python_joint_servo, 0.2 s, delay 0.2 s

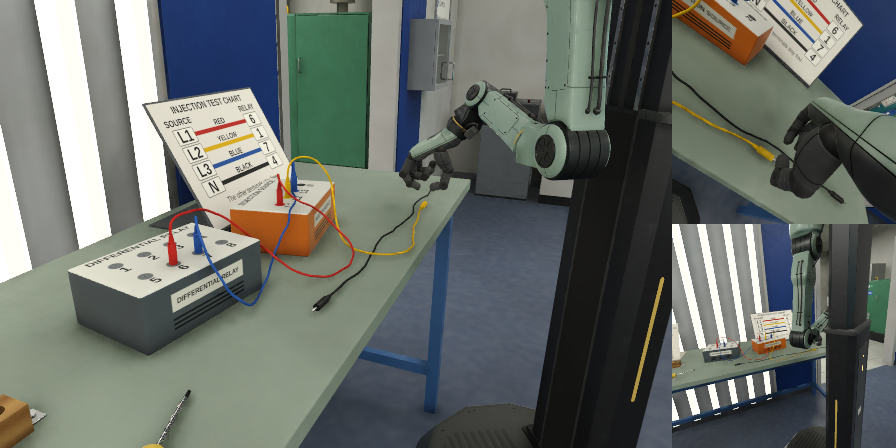R joints 86 -17 122 29 -82 -57, 209 -307 40, -3 -5 -100, 88 -48 0, 10, tips 22 36 129, 23 77 130, 8 53 90, -13 49 79. Torso joints 754. Base. Camera 584 905 400, -11 -93 -34, -99 12 0
arm.servo_j([1.501, -0.301, 2.131, 0.511, -1.426, -0.988])
arm.gripper.move(0.010)
arm.move_thumb(0.022, 0.036, 0.129)
arm.move_index(0.023, 0.077, 0.130)
arm.move_middle(0.008, 0.053, 0.090)
arm.move_ring(-0.013, 0.049, 0.079)
torso.move(0.754)
base.move(0.000, 0.000, 0.000)

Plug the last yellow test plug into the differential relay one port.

arm.servo_j([1.449, -0.359, 2.135, 0.469, -1.326, -0.910])
arm.gripper.move(0.009)
arm.move_thumb(0.022, 0.036, 0.128)
arm.move_index(0.023, 0.075, 0.130)
arm.move_middle(0.007, 0.053, 0.090)
arm.move_ring(-0.013, 0.048, 0.079)
